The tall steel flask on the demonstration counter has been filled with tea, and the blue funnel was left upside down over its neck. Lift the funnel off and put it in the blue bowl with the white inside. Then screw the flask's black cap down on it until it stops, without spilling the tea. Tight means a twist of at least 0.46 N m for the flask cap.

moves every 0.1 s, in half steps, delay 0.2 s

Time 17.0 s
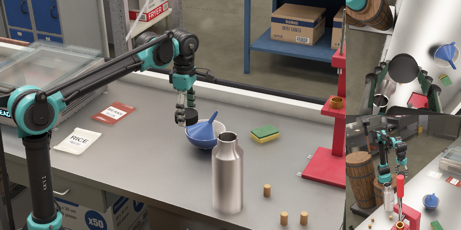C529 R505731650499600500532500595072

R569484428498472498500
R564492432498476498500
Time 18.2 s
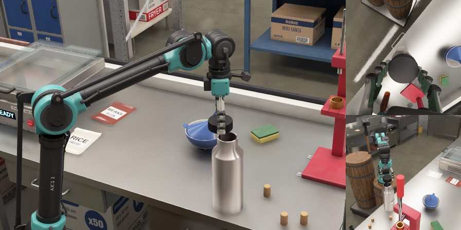C529 R527726628500600500502500600072

R510530499
R502526500
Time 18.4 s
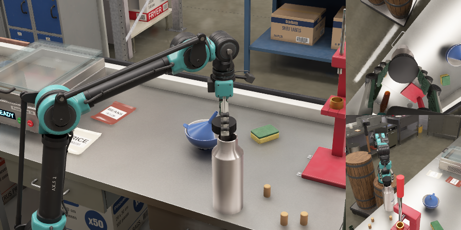C529 R531729627500600500502500600072

R498520500
R496516500
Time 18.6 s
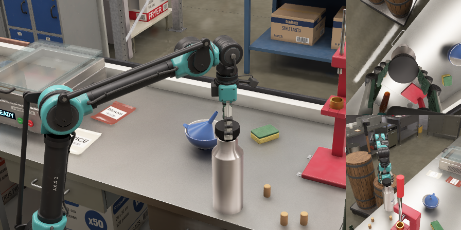C529 R532733628500600500502500600072

R496516500
R498516500
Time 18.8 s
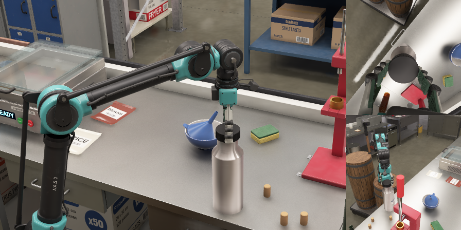C529 R532735628500600500502500600072

R498514500
R498508498
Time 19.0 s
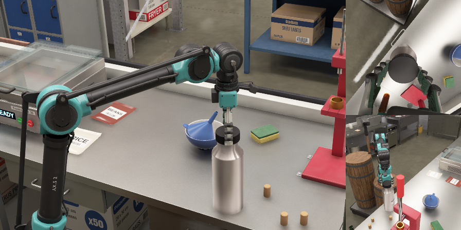C529 R532737628500600500502500600072

R496500498
hold
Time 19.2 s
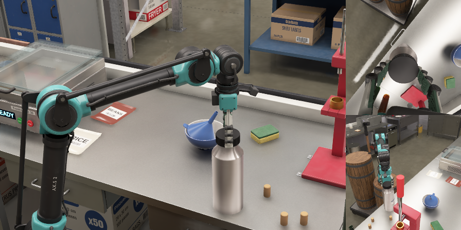C529 R532739628500600500502500600072

R496496500
R496498500
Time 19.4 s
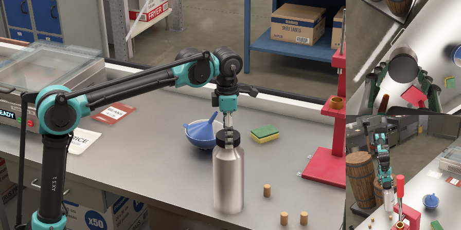C529 R532739628501600500502500600072

R496510500
R496522498
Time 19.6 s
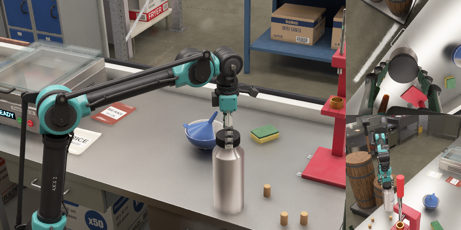C529 R532739628500600500502500600072

R496524498
R496520498500504502500
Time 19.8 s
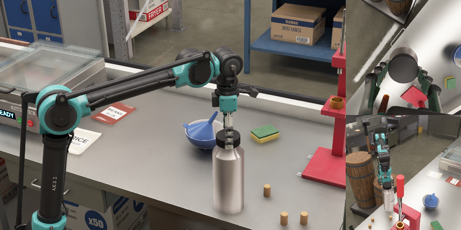C529 R532740628501600500502500600072

R496518500500524502500
R494516498500546500500
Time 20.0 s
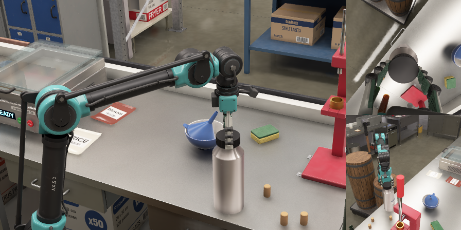C529 R532740628501600500502500600072

R494516498500566500500
R496518498500578502500
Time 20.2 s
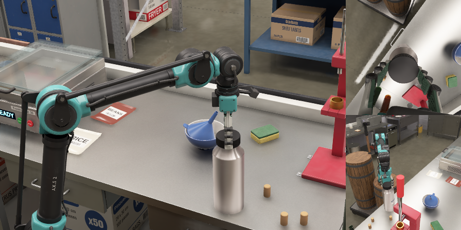C529 R533740628501600500514500599072

R496518500500582502500
R494516498500584500500
